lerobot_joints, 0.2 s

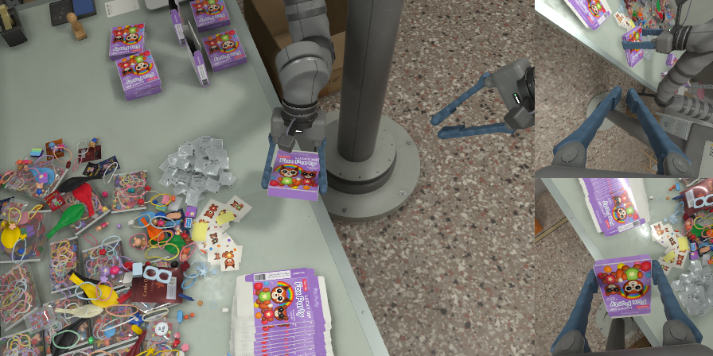R joints 31 -9 5 107 99 152 112, 591 -246 160, 36 -10 -93, -13 -99 6, 101. L joints 66 21 -42 79 135 -121 42, 574 23 306, -18 -64 -74, -72 -43 54, 10. Camera 1079 -239 1013, -51 -6 -86, 2 100 -8
{"right_j1.pos": 30.7, "right_j2.pos": -9.4, "right_j3.pos": 4.7, "right_j4.pos": 107.0, "right_j5.pos": 99.5, "right_j6.pos": 151.7, "right_j7.pos": 112.0, "right_grip.pos": 81, "left_j1.pos": 65.8, "left_j2.pos": 20.6, "left_j3.pos": -42.2, "left_j4.pos": 78.5, "left_j5.pos": 135.2, "left_j6.pos": -120.8, "left_j7.pos": 41.9, "left_grip.pos": 8}

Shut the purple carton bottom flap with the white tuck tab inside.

{"right_j1.pos": 33.8, "right_j2.pos": -8.2, "right_j3.pos": 8.2, "right_j4.pos": 101.6, "right_j5.pos": 95.2, "right_j6.pos": 155.4, "right_j7.pos": 117.5, "right_grip.pos": 71, "left_j1.pos": 65.8, "left_j2.pos": 20.6, "left_j3.pos": -42.2, "left_j4.pos": 78.5, "left_j5.pos": 135.2, "left_j6.pos": -120.8, "left_j7.pos": 41.8, "left_grip.pos": 8}
